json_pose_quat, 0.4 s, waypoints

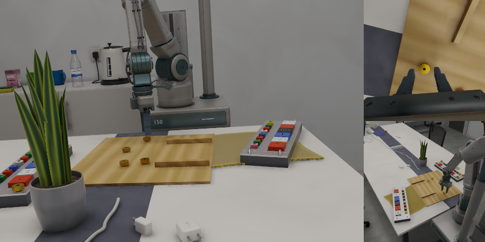R 385 -88 50, 0 0 -100, 95 32 0, 40. Base. Camera 1643 87 355, -97 -4 -22, -3 100 -7
{"arm": {"position": [0.385, -0.088, 0.050], "rotation": [0.001, 0.585, 0.811, -0.001], "gripper": 0.040}, "base": [0.000, 0.000, 0.000]}

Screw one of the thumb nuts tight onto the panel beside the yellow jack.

{"arm": {"position": [0.385, -0.087, 0.027]}, "base": [0.000, 0.000, -0.001]}
